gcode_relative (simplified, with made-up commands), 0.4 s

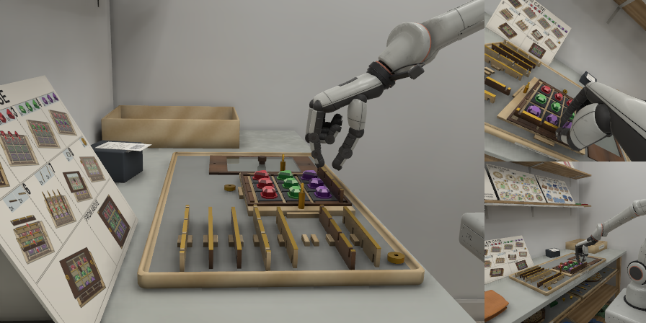R 501 -81 88, 11 3 -99, 99 -12 11, 4, tips 21 48 177, 22 85 179, 9 62 104, -14 57 93, -31 56 83. Base. Camera 765 954 332, -7 -97 -23, -100 7 2

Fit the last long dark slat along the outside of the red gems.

G91 G1 X11.9 Y68.8 Z4.8 A-0.3 B0.2 C0.4 S3.4
M100 (little) 0.4 -1.1 0.5
